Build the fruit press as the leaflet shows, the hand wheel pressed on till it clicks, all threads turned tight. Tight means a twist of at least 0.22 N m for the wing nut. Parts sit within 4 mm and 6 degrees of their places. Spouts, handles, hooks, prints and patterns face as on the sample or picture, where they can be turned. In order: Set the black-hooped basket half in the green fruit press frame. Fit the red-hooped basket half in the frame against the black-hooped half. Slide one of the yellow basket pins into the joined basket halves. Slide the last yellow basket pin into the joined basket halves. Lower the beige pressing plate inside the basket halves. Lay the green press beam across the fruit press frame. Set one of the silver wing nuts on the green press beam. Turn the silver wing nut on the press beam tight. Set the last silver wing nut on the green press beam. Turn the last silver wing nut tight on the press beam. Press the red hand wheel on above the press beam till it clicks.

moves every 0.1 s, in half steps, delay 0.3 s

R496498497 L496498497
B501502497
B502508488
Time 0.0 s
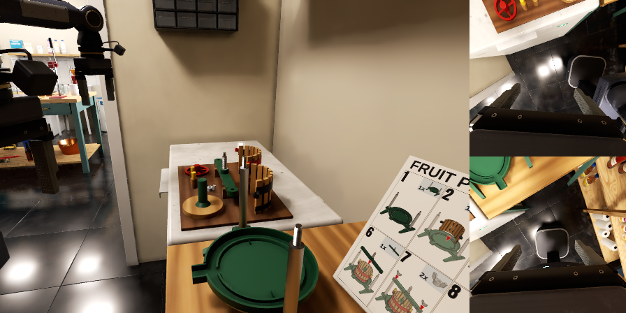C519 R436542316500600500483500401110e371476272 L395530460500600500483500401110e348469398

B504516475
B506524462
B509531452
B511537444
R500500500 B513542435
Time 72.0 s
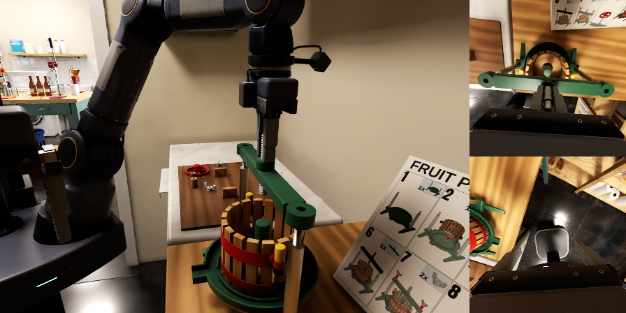C519 R447542296500600500425500434110e369476303 L515538355500600500522500402018e455475406

L496504500
L496502500
L497504499
L498504501
L496504502
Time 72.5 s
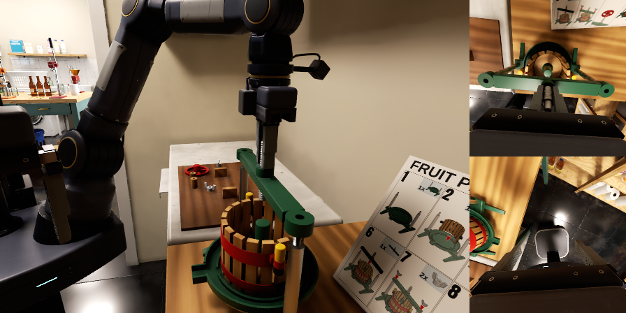C519 R447542296500600500425500434110e369476303 L515541355500600500522500402018e455475406

L496504500
L496504500
L496504502
L496502502
L498502501
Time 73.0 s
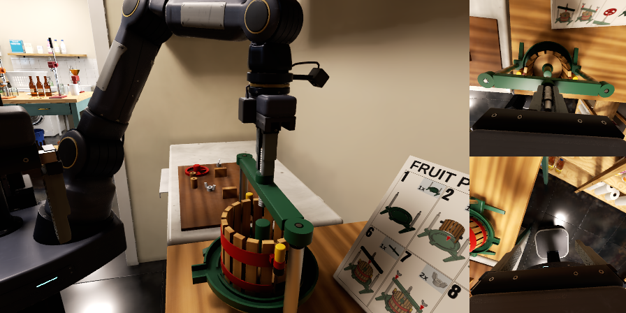C519 R447542296500600500425500434110e369476303 L515544355500600500522500402018e455476406

L497504499
L496508500500500500518
L496498500
hold
hold
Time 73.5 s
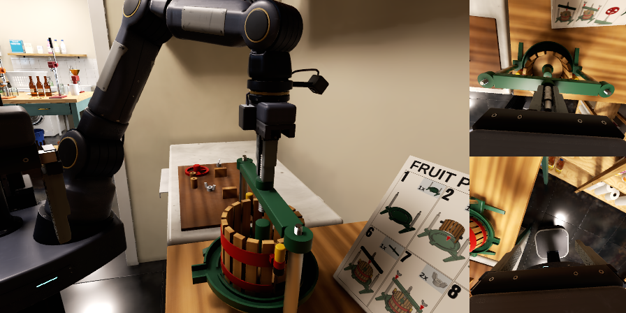C519 R447542296500600500425500434110e369476303 L515546355500600500522500402018e456476406

hold
hold
L498498501
hold
L498488501
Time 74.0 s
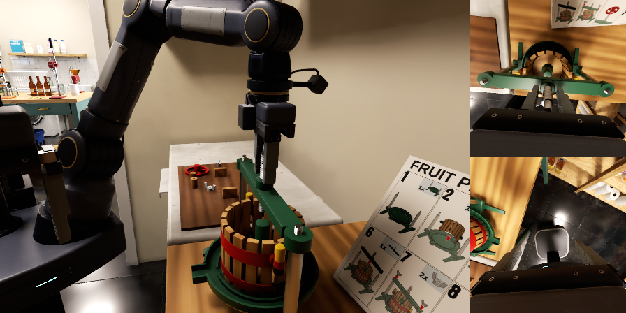C519 R447542296500600500425500434110e369476303 L515546355500600500522500402036e456476406

L496472502
L496448500
L496428502
L494420519
L488426544500498500500
L483454573500492500500
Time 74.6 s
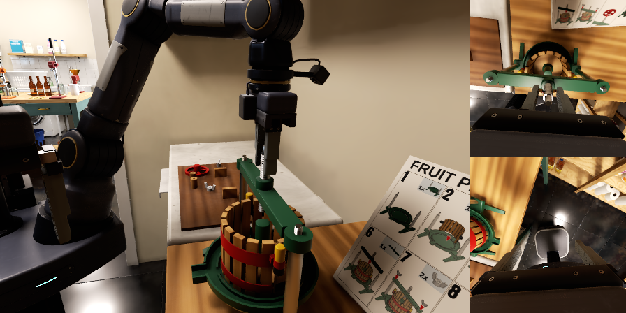C519 R447542296500600500425500434110e369476303 L515539355500600500522500402036e455475406

L478488596500484500500
L477512603500480500500
L479522602500478500500
L477526603500476500500
L478528600502478499500
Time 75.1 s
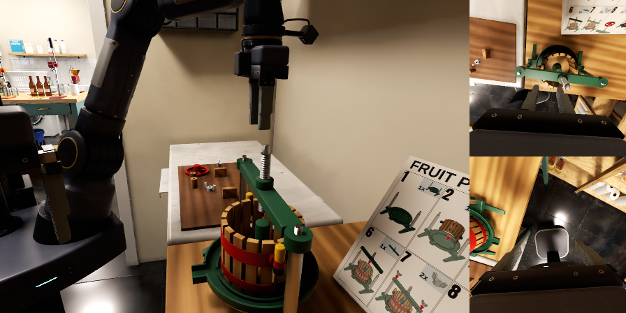C519 R447542296500600500425500434110e369476303 L512527372500600500530500405036e443472414

L478530600502478499500
L478532600500476500500
L478534600500476500500
L478534600500476500513
L479534597502478499500
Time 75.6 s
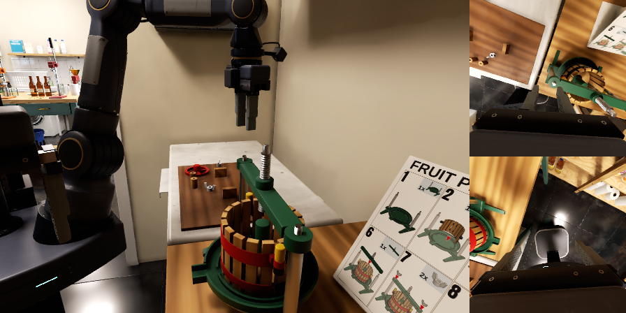C519 R447542296500600500425500434110e369476303 L507534397500600500548500412036e431470419

L479534597503478501500
L478534600501476502500
L480534599500476500500
L479532597502478499500
L479532597502478499500
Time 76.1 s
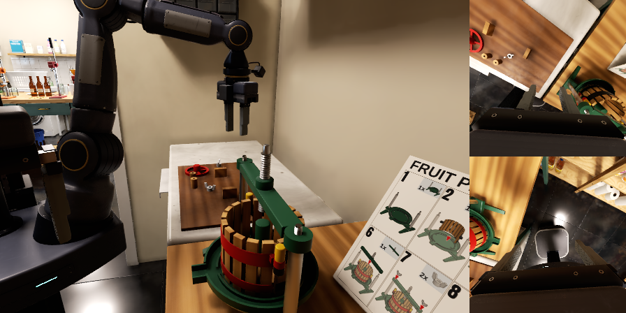C519 R447542296500600500425500434110e369476303 L502544424500600500566500425049e426469418

L479534597500476500500
L478534600500476500500
L478534600502478499500
L478534600502476499500
L478534600502476499500
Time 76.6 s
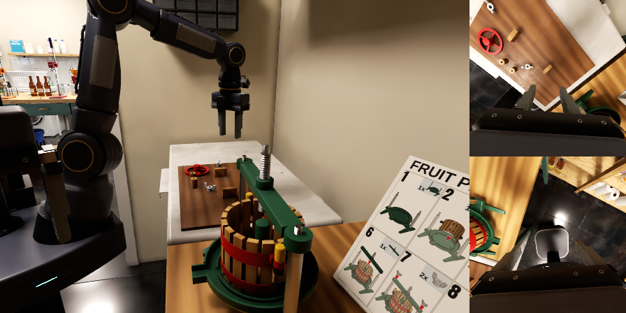C519 R447542296500600500425500434110e369476303 L497555454499600499582500443049e436470416

L479534597502478499500
L478536600500476500500
L479538597500476500500
L478542600502476499500e555556558
L480542595502478499500
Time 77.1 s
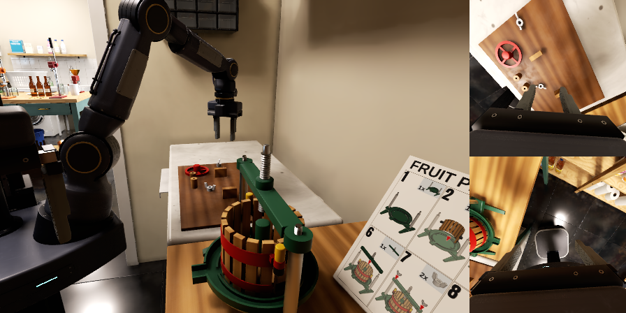C519 R447542296500600500425500434110e369476303 L492565481500600500593500463049e456479420

L479546593502478499500
L482550589502478499500
L483556582499482498500
L484564575499486498500
L488562553502492499500
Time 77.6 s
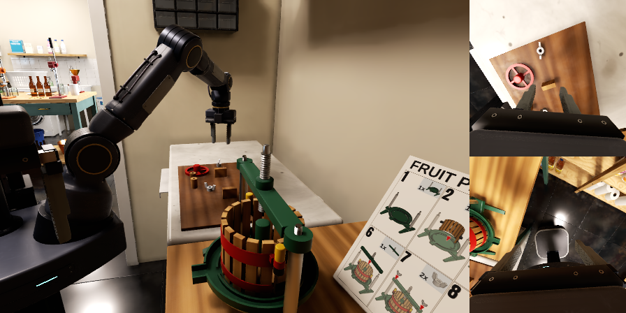C519 R447542296500600500425500434110e369476303 L487576505500600500598500482049e467493434

L494552528
L497536508
L498524501
L499512498
L500508500
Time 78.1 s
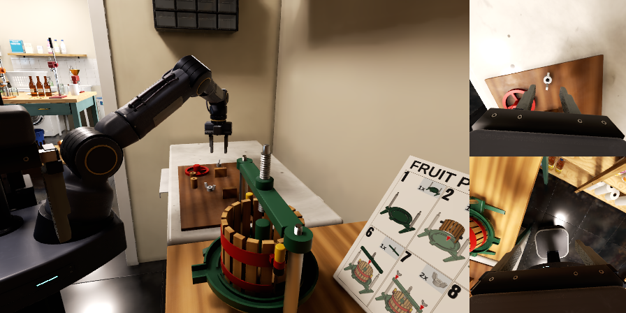C519 R447542296500600500425500434110e369476303 L484592522500600500600500492049e470509449

L498504501
hold
hold
L496514497
L496530497
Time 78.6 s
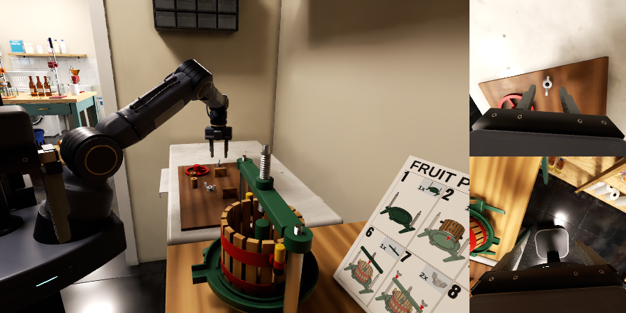C519 R447542296500600500425500434110e369476303 L485596522500600500600500492049e470511450

L499534498
L498528501
L497520499
L497514499500500500460
L500508500500500500460
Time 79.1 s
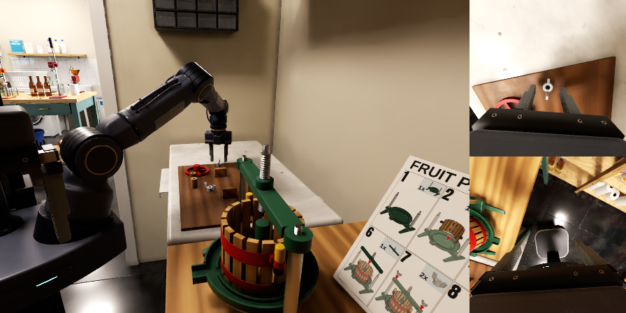C519 R447542296500600500425500434110e369476303 L484602522500600500600500492049e471513451

L498504501500500500460
hold
L497500499500500500461
hold
hold
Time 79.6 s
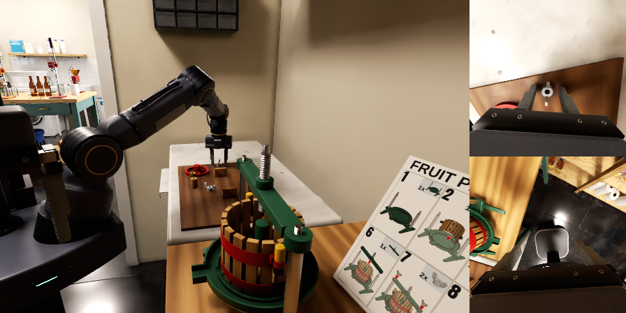C519 R447542296500600500425500434110e369476303 L485606522500600500600500492039e472515451

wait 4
L497484499
L498468496
L500442487500506500500
L503424474500512500500
L506416453500518500500
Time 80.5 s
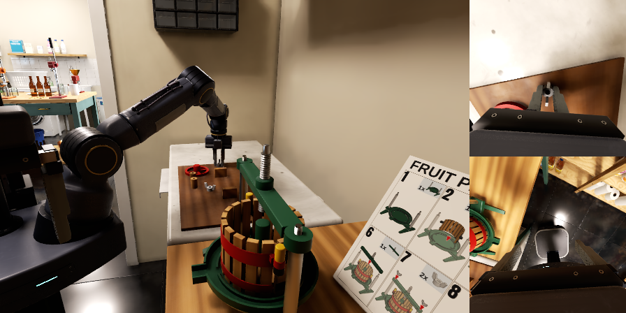C519 R447542296500600500425500434110e369476303 L484605522500600500600500492020e472515451

L509418433500524500500
L512426420500526500500
L513434413500528500500
L513440409498528501500
L515442403498528501500
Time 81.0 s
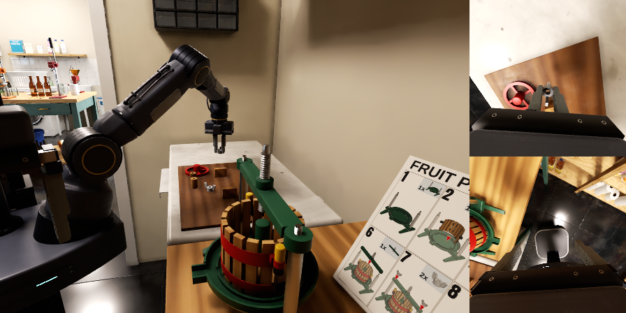C519 R447542296500600500425500434110e369476303 L486586512500600500598500479020e469499440

L515448403498528501500
L515452403500528500500
L515454399500528500500
L515456399498528501500
L516456401498528501500
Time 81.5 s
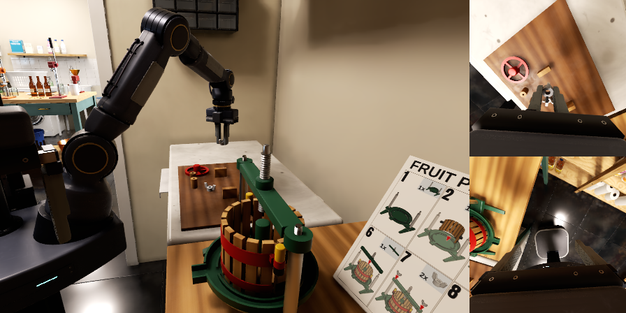C519 R447542296500600500425500434110e369476303 L491569485500600501588500452020e453478420

L517456398497528499500
L516456401497528499500
L515456399500528500500
L514458402500528500500
L516456401498528501500
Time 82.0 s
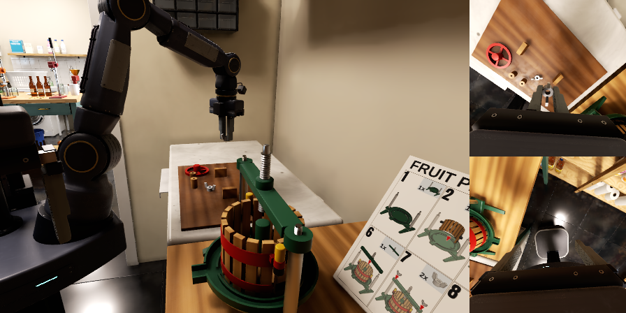C519 R447542296500600500425500434110e369476303 L495557457500600500572500431020e433469416

L516456401498528501500
L516458401500528500500
L515460399499528498500
L513462400497528499500
L516464396498528501500
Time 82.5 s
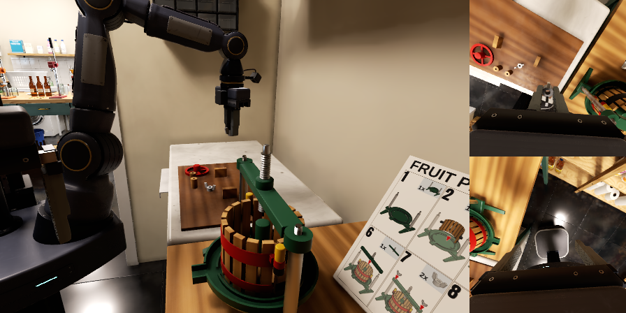C519 R447542296500600500425500434110e369476303 L500546430500600500551501414020e425469418

L516470396500526500500
L516482396500522500500
L513496400498516501500
L508516431497508499500
L505532464
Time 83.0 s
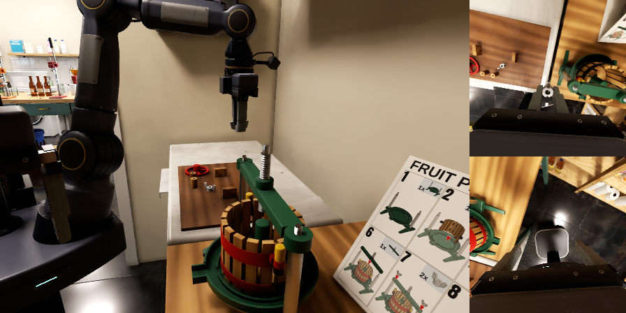C519 R447542296500600500425500434110e369476303 L505537405500600501530501405020e428469419

L500532487
L498522496500500500500
L496514502
L496508502
hold
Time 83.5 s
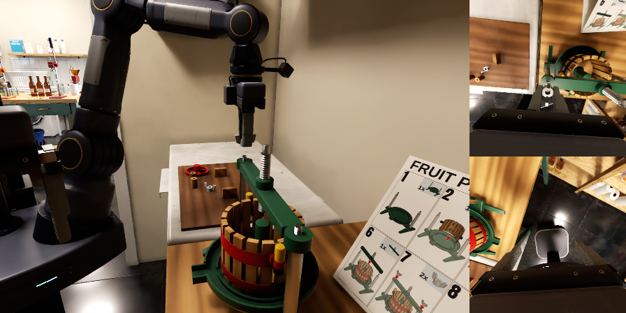C519 R447542296500600500425500434110e369476303 L507543388500600500522500402020e436470417

hold
hold
L498500501
L496506500
L496508500
L496508502
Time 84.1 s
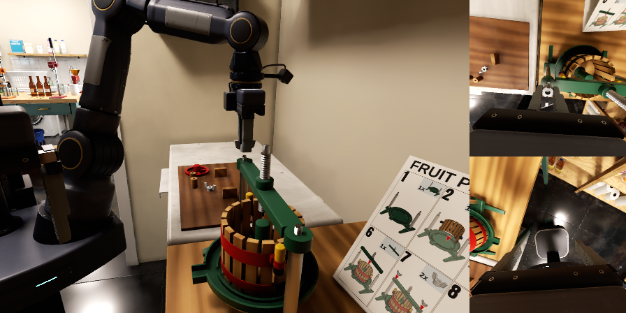C519 R447542296500600500425500434110e369476303 L507545388500600500522500402020e436470417

L498508501
L497508499
L497508499
L496508502
L498506501499518498500
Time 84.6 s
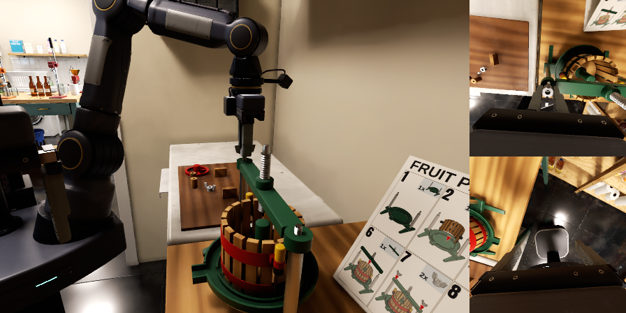C519 R447542296500600500425500434110e369476303 L507547388500600500522500402020e436470417

L498504501500550500500
L498504501500580500500
L498504501500596500500
L498504501500602500500
L498504501499606498500
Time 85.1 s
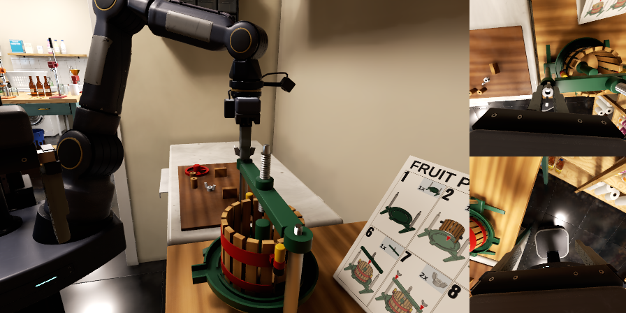C519 R447542296500600500425500434110e369476303 L507548388500600500497500400020e437470417

L498504501499600498500
L498504501500592500500
L498504501500566500500
L498504501500532500500
hold
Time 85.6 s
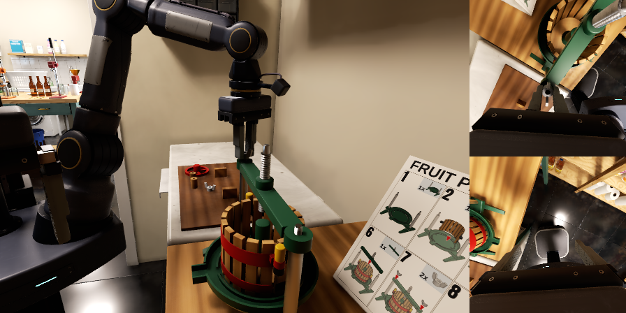C519 R447542296500600500425500434110e369476303 L507549388500600500418500442020e437470417

hold
L498498501
hold
hold
hold
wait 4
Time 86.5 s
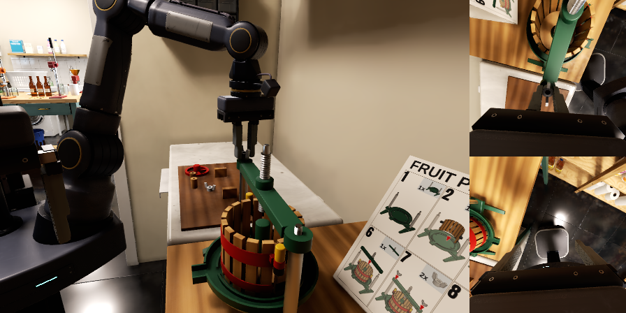C519 R447542296500600500425500434110e369476303 L507549388500600500408500462020e437471417

L498498501500500500532
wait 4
L496498500
hold
L496492500
L497482499
L494480479499492498500
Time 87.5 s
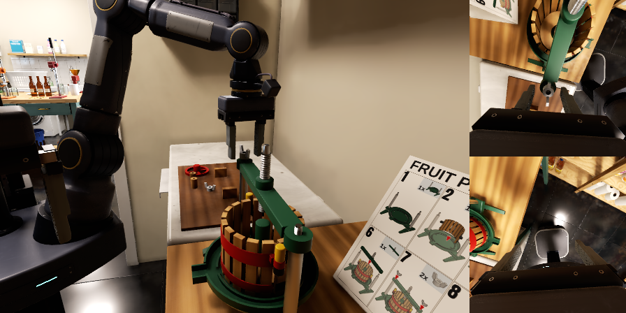C519 R447542296500600500425500434110e369476303 L507548389500600500408500462052e437470417

L489490445500476500500
L472498438500468500500
L452500457500466500500
L442498491500464500500
L446498522500464500500
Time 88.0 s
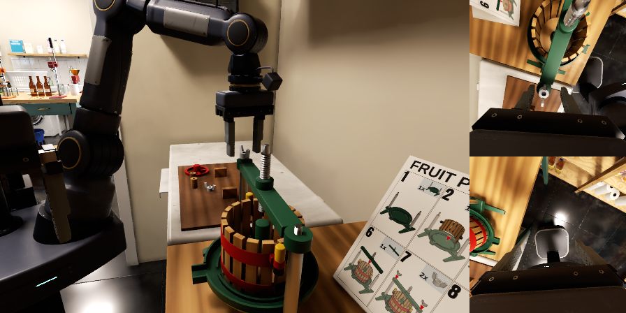C519 R447542296500600500425500434110e369476303 L506546381500600500413500451052e437471417

L473498545500464500500
L508498556500466500500
L542500544500466500500
L565500519500464500500
L567500487500464500500
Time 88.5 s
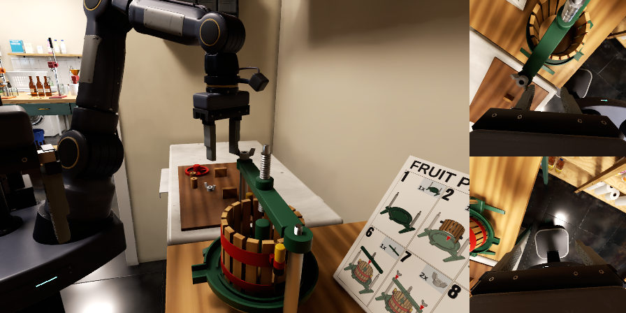C519 R447542296500600500425500434110e369476303 L496546384500600500434500425052e428470421

L553500454500466500500
L520498437501466497500
L484498436501466497500
L457498459499466498500
L444498490498466501500
